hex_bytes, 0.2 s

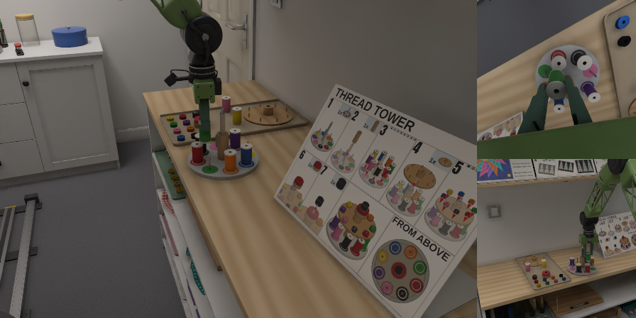R -88 431 952, 0 100 0, -16 0 99, 31. Base. Camera 1369, 0 48 88, 100 0 0

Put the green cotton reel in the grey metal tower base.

7CA6C786C7FC7F682DFFD800800800
